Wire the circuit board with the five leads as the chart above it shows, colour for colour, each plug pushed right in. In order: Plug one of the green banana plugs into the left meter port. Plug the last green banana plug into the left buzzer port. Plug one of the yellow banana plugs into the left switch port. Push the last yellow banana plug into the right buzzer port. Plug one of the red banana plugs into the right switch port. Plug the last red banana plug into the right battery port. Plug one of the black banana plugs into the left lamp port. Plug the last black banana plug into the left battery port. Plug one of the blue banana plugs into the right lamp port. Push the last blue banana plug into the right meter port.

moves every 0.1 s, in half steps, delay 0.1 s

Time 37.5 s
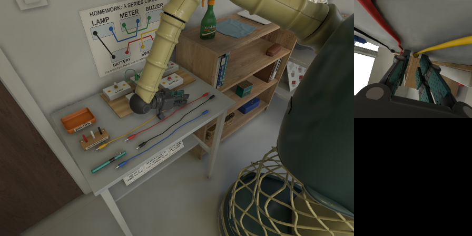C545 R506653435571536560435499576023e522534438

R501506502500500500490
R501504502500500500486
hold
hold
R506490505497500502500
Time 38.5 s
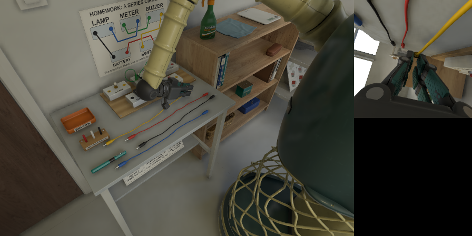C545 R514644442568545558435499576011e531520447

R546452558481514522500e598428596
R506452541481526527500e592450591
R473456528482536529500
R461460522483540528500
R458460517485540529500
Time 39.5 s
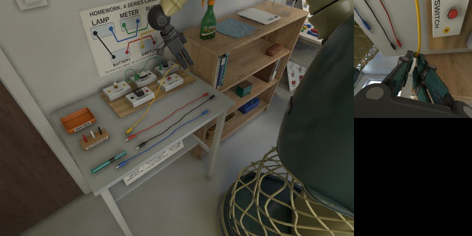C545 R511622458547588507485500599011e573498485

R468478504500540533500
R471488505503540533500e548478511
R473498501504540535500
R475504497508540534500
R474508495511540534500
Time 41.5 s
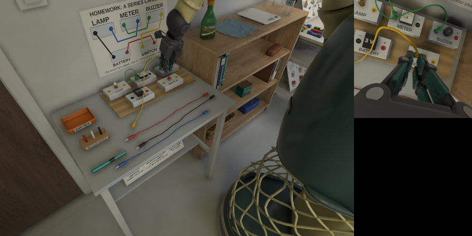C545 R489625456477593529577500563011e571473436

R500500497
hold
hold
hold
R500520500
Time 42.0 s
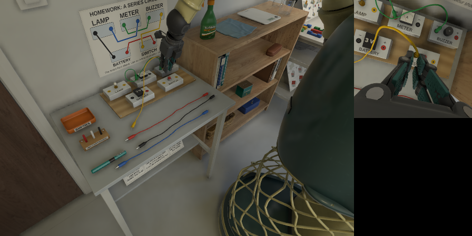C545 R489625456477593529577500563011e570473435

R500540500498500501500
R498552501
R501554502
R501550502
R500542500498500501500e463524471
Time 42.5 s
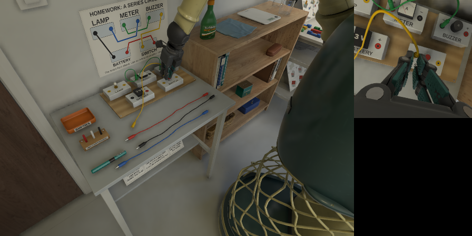C545 R489636456476593528577501563011e562478429

R500524500e480514483
Re494504495
hold
hold
hold
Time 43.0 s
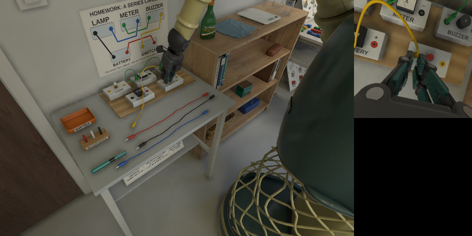C545 R489641456476593527577501563011e557481425

R500502500
R500504500
R500506500
R500508500
R500510500
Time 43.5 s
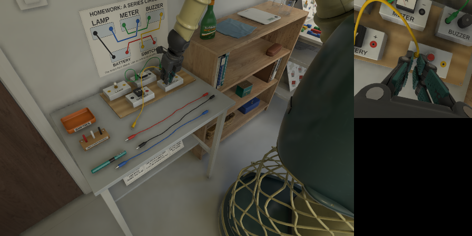C545 R489642456476593527577501563011e556482425

R499510498
R500512500
R500514500
R500514500
R500514500
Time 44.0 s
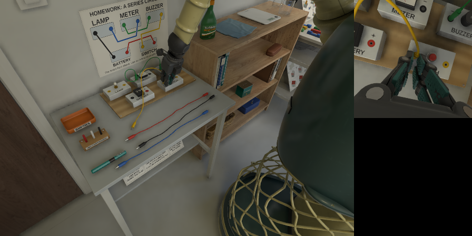C545 R489644456476593527577502563011e553484422

R500518500
R500520500
R500520500
R500500500500500500500
R500500500499500498500
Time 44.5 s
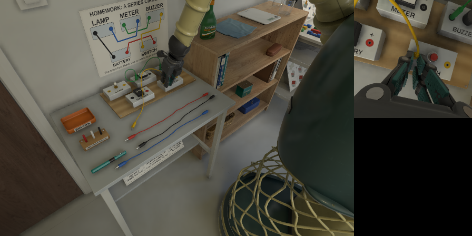C545 R489646456475593528577502563011e551486416

hold
hold
hold
hold
R500500500500500500514
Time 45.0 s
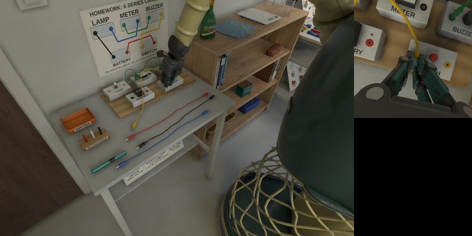C545 R489646456476593528577501563011e551485418

R500500500499498498510
hold
R501502502500500500500
R502498499
R504478492
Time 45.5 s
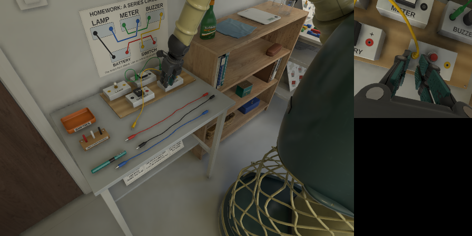C545 R489646456476593527577501564021e552485420

R512450486
R520422480
R522408473e589438545
R516404465496504498500
R507408460490508493500
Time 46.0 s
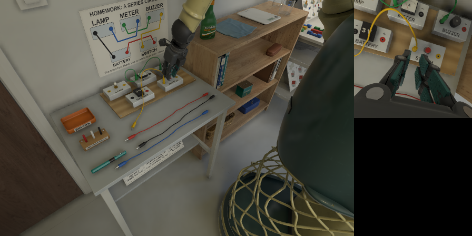C545 R493629451476593528577501564021e566474425

R491432454482516486500
R473460448473522481500
R460478445465526477500e486550621
R456482445462528476500e473560611
R457484447461530479500e469562591
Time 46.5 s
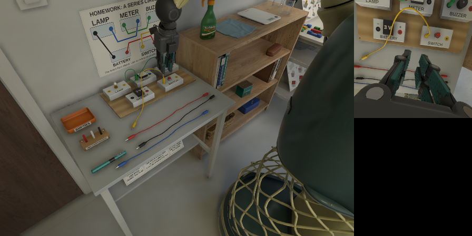C545 R488615437494599509588501548021e577474451

R457486447460530483500
R459492449458528484500
R459496453458528487500
R462506456457530490500
R464518459457530493500
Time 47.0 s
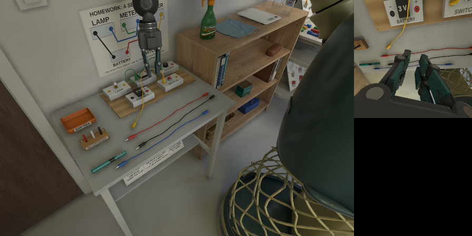C545 R477612424506596473597500523021e569490471

R465532464456530495500
R469542469455530497500e482596586
R471552469454530499500e488608590
R475560471457530503500e492618589
R477566473456530505500
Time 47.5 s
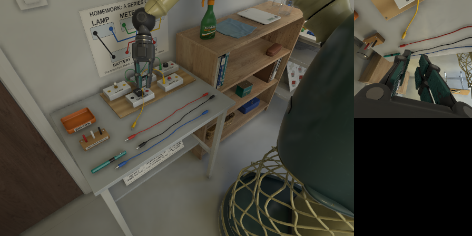C545 R468622414497578438600500496021e563512490

R476564475456530505500
R479564476458530507500
R481562475460530510500
R485554481468524511500e515630554
R489542488476518508500e515600536
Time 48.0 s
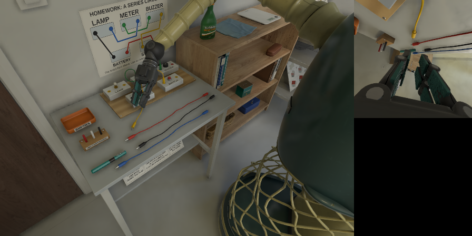C545 R463639406474550417596500471021e564548511

R494524492486512505500
hold
hold
hold
hold
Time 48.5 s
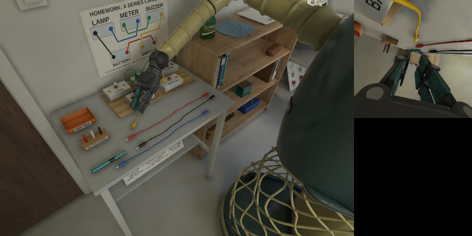C545 R461642405467542415593501464021e566561515

hold
R490518483505492496503
R480536467509486496500
R477544463512484496500
R484544472510488497500
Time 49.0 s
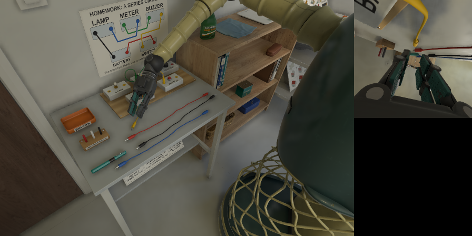C545 R459646402473545415595500469024e560560511

R490532483506494498500
R494526492502498499500
R498514497
hold
hold
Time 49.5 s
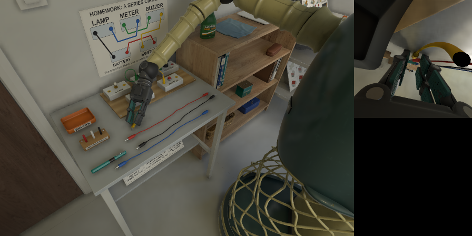C545 R457654398478549416597500475024e552562504

hold
hold
R502502499500500500490
R502502499500500500490
R499502498500500500490
R499502498500500500486
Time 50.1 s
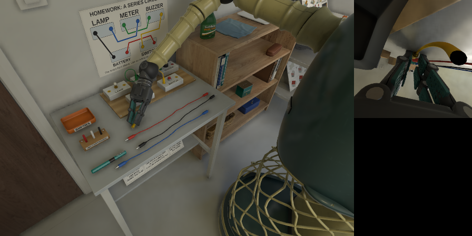C545 R457654398478549416597500475014e552562504

hold
hold
R501488502503500500500
R502460506506500498500
R506436521510494497500
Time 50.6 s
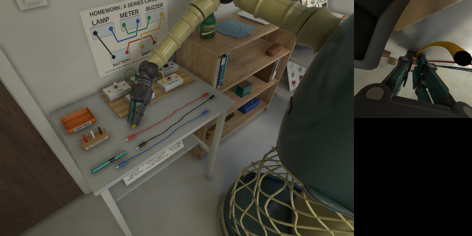C545 R457654398478550416597500475011e553561504

R511432542518486497500
R516440561522476496500e514406479
R518448577525468496500
R521454587526464498500
R522456589526464498500
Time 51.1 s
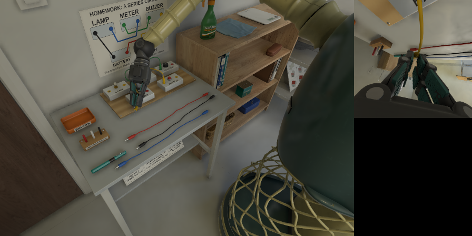C545 R460638411492563423600501490011e556538500

R525456586527464499500
R525456586528464501500e513446480
R527456585528462504500
R527458585526462505500
R530462585528464507500
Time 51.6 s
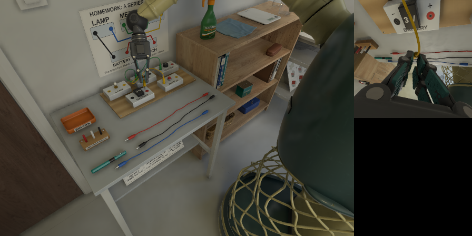C545 R467626435513579441597501523011e561523496

R531464584529466508500e530452490
R534470585531466511500e538450494
R538480587535468516500e545444493
R541494584539474521500e554438492
R543506580541478524500e559436488
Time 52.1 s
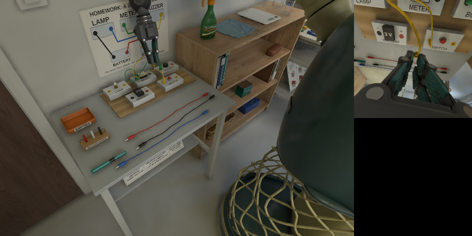C545 R476618458518593469586501551011e570509494

R542512579542480529500e558436484
R544518577540482530500e559436478
R546522578540484533500e553436470
R548524579540484533500e543434457
R543522573536484531500e525436443
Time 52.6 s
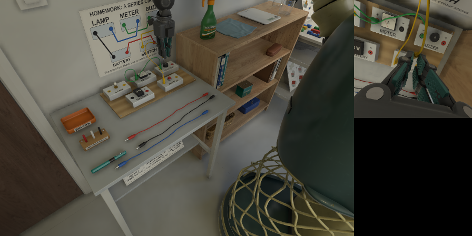C545 R487622480494600506575501566011e586493490

R537522562531486527500e504442429
R534520555527488525500e477444404
R527516542520492520500e459454393
R519510528512494513500e457468407
R516508521510496510500e472486446
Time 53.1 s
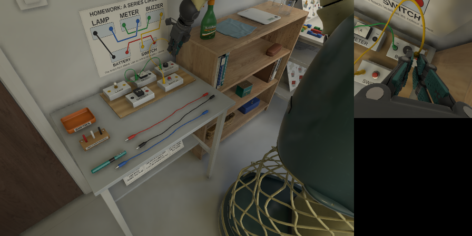C545 R497627496468591528567500574011e585479471

R512508516508496507500e488496481
Re496500495
hold
hold
R502500499
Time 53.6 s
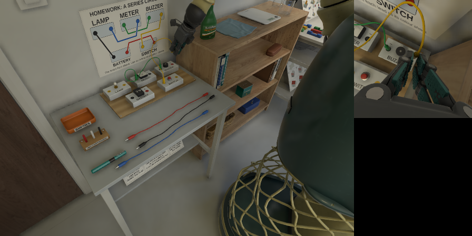C545 R499629500463587532565500576011e582477464

hold
hold
R500526500
R498550501501500502500
R498562504502502503500e507558598
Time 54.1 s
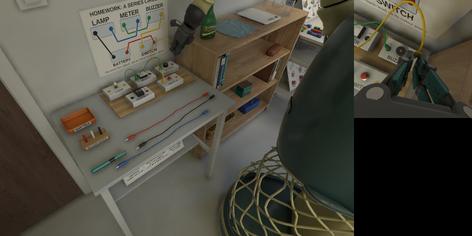C545 R499630500463587532565500576011e582479467

R500556503502502503500e502554579
R499530498e501534547
Re500512517
hold
hold
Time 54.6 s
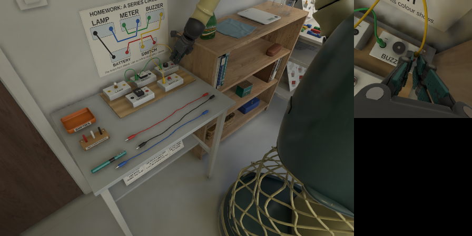C545 R499641500462586534566499575011e582489483

R499502498
R500504497
R502506499
R502510499
R500510500e498510507
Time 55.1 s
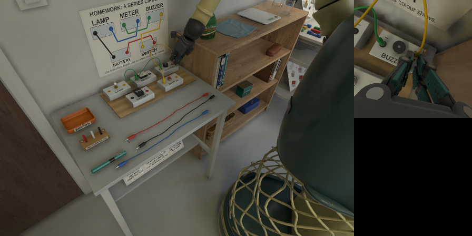C545 R499642500462586534566499575011e582490484

R500510500e496510505
R498512501e494512509
R498514501e496512511
R498514501e496512511
R500514500e496512511
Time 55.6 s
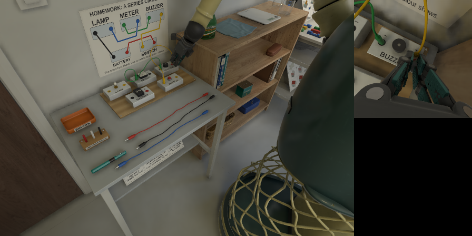C545 R499645500462586534566499575011e581492486

R500516500500500500500e494514512
R500522500e495518516
R498502501500500500500
hold
hold
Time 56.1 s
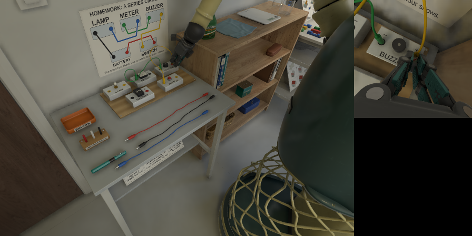C545 R499645500462586535566499575011e581493486

R500502500
hold
hold
R500502500500500500514
R500502500500500500509
